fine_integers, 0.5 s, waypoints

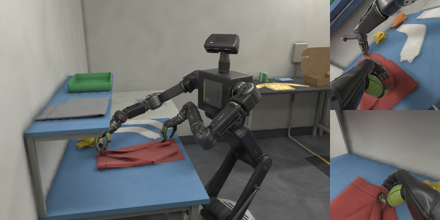R 701 -194 869, 24 49 -84, 96 -24 14, 15, tips 15 32 124, 20 61 125, 4 62 125, -12 62 122, -28 62 109. L 302 -156 873, 13 -7 -99, -88 46 -14, 16, tips 16 -31 124, 21 -62 125, 4 -62 125, -12 -63 122, -27 -63 109. Base. Camera 1129 1224 1574, -48 -82 -31, -86 51 -1
70149,-19376,86895,-21726,-17657,-7598,1490,1494,3189,12415,2050,6144,12512,371,6214,12486,-1235,6164,12163,-2824,6211,10922,30240,-15614,87300,-15817,26214,-1892,1595,1551,-3109,12406,2149,-6201,12510,405,-6207,12481,-1218,-6304,12155,-2725,-6328,10943,0,0,0

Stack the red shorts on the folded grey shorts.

70048,-21691,87420,-20855,-17024,-8797,3791,1472,1921,12424,2087,7463,12501,360,7424,12492,-1235,7496,12158,-2740,7688,10923,28871,-16752,88347,-15647,26335,-1872,3705,1540,-1957,12457,2072,-7396,12520,399,-7436,12519,-1220,-7482,12159,-2755,-7655,10945,2,3,0
